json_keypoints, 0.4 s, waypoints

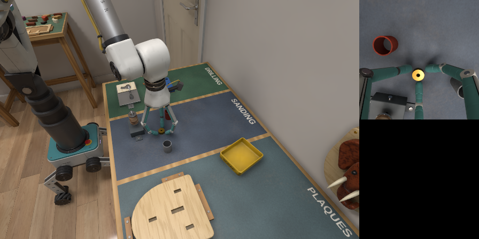R 502 -460 13, 0 0 -100, -32 -95 0, 31, tips 0 -22 199, 18 10 200, -20 11 199. Base. Camera 431 -893 534, 21 65 -73, 94 -33 -2
{"arm": {"points": [502.1, -459.8, 132.5, 510.0, -435.7, 12.5, 493.9, -483.8, 12.6], "thumb": [0.0, -22.3, 199.3], "index": [17.9, 9.6, 199.6], "middle": [-19.6, 11.1, 199.5]}, "base": [0.0, 0.0, 0.000]}

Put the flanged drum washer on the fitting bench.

{"arm": {"points": [502.5, -458.8, 143.0, 510.7, -434.0, 23.0, 494.1, -483.8, 23.1], "thumb": [0.0, -22.2, 199.2], "index": [20.1, 11.4, 199.6], "middle": [-20.4, 11.6, 199.4]}, "base": [0.0, 0.1, 0.000]}
